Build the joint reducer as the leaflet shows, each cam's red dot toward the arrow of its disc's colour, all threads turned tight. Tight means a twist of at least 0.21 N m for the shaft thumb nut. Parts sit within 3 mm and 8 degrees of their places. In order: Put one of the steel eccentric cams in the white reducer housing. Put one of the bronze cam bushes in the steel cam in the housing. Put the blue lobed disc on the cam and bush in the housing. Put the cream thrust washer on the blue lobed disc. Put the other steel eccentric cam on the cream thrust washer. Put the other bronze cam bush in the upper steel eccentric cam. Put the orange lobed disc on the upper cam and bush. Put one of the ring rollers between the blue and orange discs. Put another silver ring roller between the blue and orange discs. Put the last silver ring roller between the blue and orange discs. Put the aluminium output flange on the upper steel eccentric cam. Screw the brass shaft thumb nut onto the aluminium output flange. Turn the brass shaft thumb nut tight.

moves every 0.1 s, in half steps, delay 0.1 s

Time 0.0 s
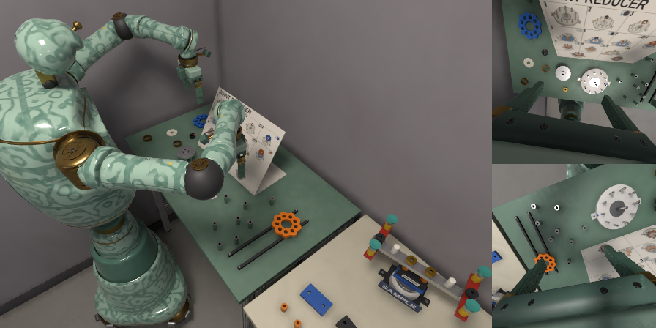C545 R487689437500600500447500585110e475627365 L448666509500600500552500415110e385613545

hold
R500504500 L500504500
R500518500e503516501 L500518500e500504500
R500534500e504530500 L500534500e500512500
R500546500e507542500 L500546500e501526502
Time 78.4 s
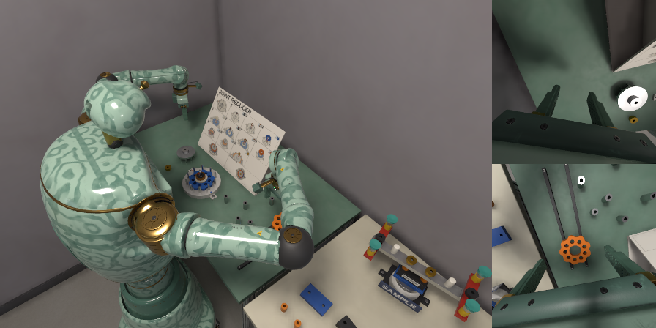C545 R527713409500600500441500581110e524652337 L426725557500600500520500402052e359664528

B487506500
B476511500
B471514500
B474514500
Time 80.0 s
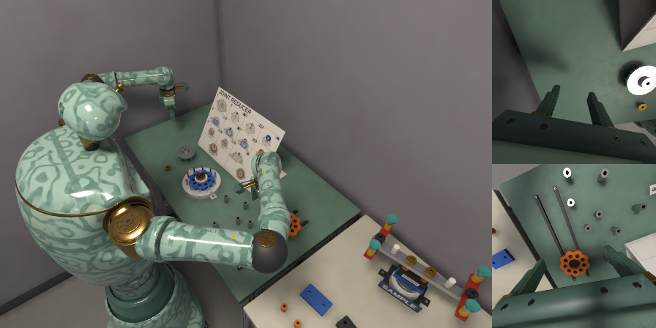C545 R514715408500600500456500590110e510653335 L411725554500600500520500402052e345664525

R534536516500578500500
R535536518499578498500
R534536516499578498500
R534538516502578499500
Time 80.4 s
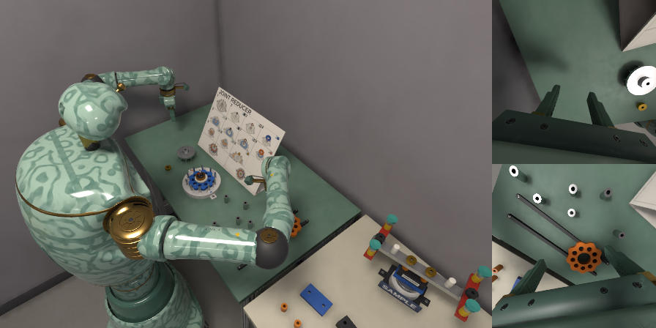C545 R522723412500600499512501599110e511659340 L411725554500600500520500402052e345664525

R535538518502578499500
R535536518501576497500
R534534516499574498500
R530530514502568499500
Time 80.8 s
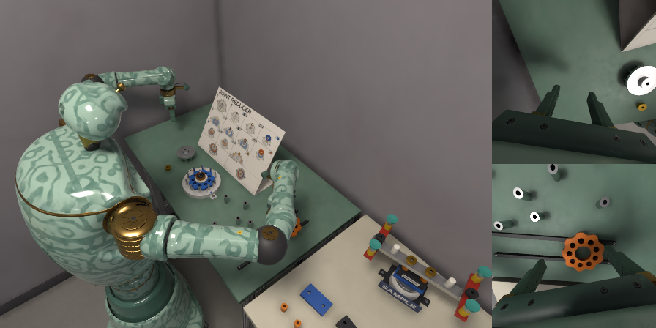C545 R530731416500600499565501576110e512665346 L411725554500600500520500402052e345664525

R521522511502550499500
R513516506502530499500
R505510504501514497500
R501510502
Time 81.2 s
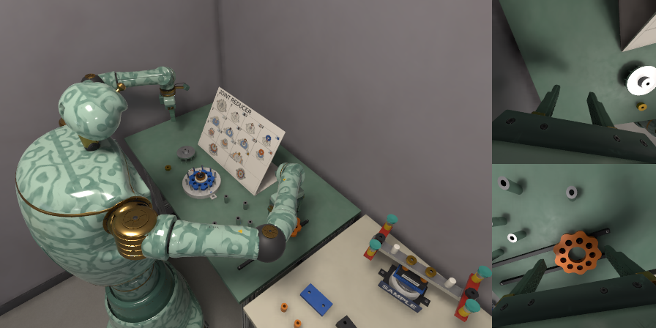C545 R534736418499600500586501551110e511669350 L411725554500600500520500402052e345664525

R500506500500500500500
hold
hold
R499498498
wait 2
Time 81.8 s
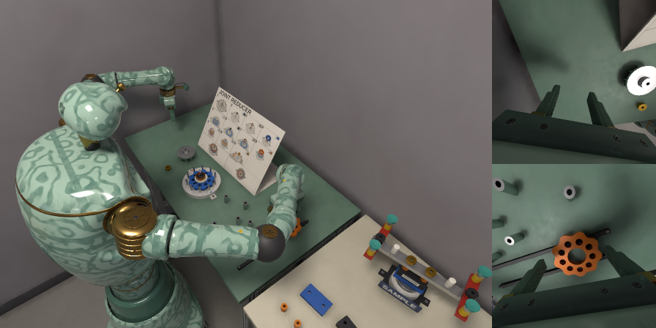C545 R534737418499600500586500550110e511670350 L411725554500600500520500402052e345664525

hold
hold
hold
R499498498
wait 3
R499522506
R498542508
R498546508
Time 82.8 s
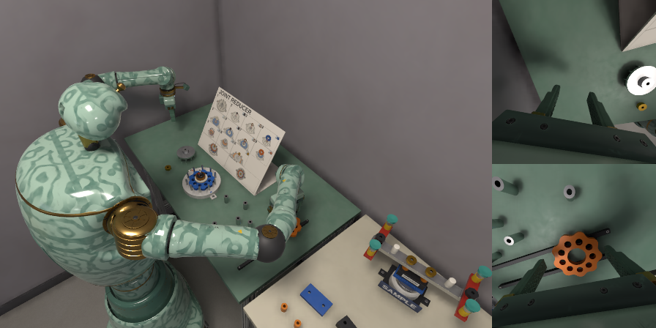C545 R534739418499600500586500550110e511671351 L411725554500600500520500402052e345664525

R498538504
R500522500
hold
hold
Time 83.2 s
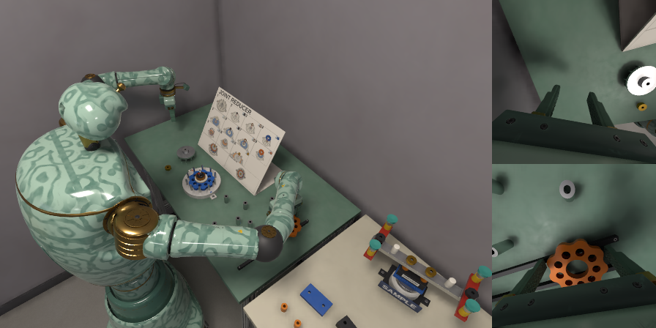C545 R534747420499600500586501550110e511675353 L411725554500600500520500402052e345664525

hold
R497498499500498500460
R497500499500500500460
R499500498500500500460
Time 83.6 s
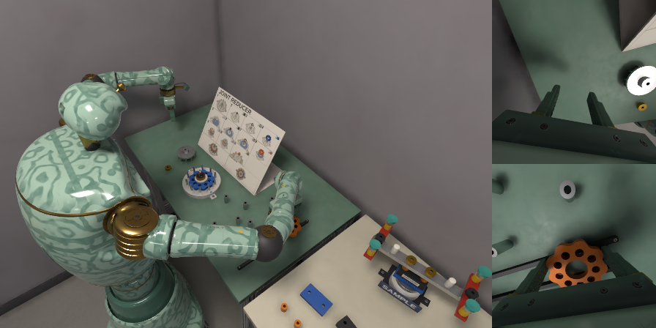C545 R534747420499600500586501551099e511675353 L411725554500600500520500402052e345664525

R500500500500500500490
R495490503500506500490
R482476509500516500490
R462466522502536499500
